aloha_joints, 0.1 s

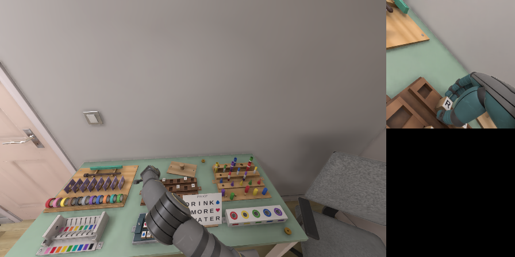R joints -61 57 -33 76 2 26 48, 543 330 38, 0 0 -100, 100 -1 0, 27, tips 12 20 104, 18 59 105, 3 59 105. Torso joints 509. Base. Camera 29 152 723, 84 -8 -53, -9 -100 0
[-1.071, 0.989, -0.582, 1.323, 0.027, 0.452, 0.832, 0.33, 0.012, 0.020, 0.104, 0.018, 0.059, 0.105, 0.003, 0.059, 0.105, 0.509, 0.000, 0.000, 0.000]

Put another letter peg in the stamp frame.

[-1.072, 0.989, -0.582, 1.324, 0.027, 0.449, 0.833, 0.30, 0.012, 0.022, 0.104, 0.018, 0.056, 0.105, 0.004, 0.056, 0.105, 0.509, 0.000, 0.000, 0.000]
